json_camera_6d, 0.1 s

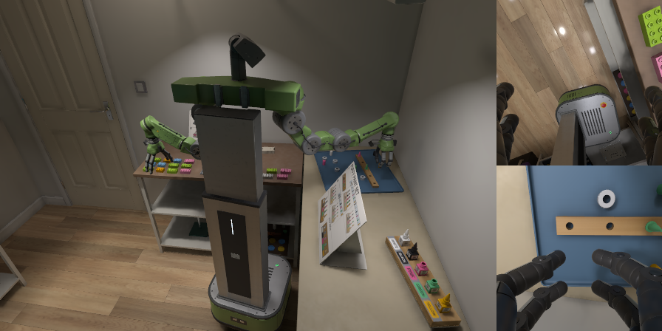R 734 -15 1664, 7 85 52, -1 -52 85, 26, tips 18 -21 147, 18 21 146, -18 21 147, -18 -21 147. L -505 -3 1732, 5 84 54, 60 -46 66, 126, tips 18 74 147, 18 -74 147, -18 -74 147, -18 74 147. Base. Camera 1061, -5 -84 -54
{"right": {"position": [0.734, -0.015, 1.664], "rotation": [-0.997, 0.068, 0.032, -0.008, -0.525, 0.851], "gripper": 0.026, "thumb": [0.018, -0.021, 0.147], "index": [0.018, 0.021, 0.146], "middle": [-0.018, 0.021, 0.147], "ring": [-0.018, -0.021, 0.147]}, "left": {"position": [-0.505, -0.003, 1.732], "rotation": [-0.798, -0.290, 0.529, 0.601, -0.457, 0.656], "gripper": 0.126, "thumb": [0.018, 0.074, 0.147], "index": [0.018, -0.074, 0.147], "middle": [-0.018, -0.074, 0.147], "ring": [-0.018, 0.074, 0.147]}, "base": [0.000, 0.000, 0.000]}

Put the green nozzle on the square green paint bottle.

{"right": {"position": [0.735, -0.014, 1.665], "rotation": [-0.997, 0.068, 0.032, -0.008, -0.524, 0.852], "gripper": 0.026, "thumb": [0.018, -0.021, 0.147], "index": [0.018, 0.020, 0.147], "middle": [-0.018, 0.021, 0.147], "ring": [-0.018, -0.020, 0.147]}, "left": {"position": [-0.504, -0.003, 1.732], "rotation": [-0.798, -0.290, 0.529, 0.601, -0.457, 0.656], "gripper": 0.126, "thumb": [0.018, 0.074, 0.147], "index": [0.018, -0.074, 0.147], "middle": [-0.018, -0.074, 0.147], "ring": [-0.018, 0.074, 0.147]}, "base": [0.014, -0.019, 0.090]}
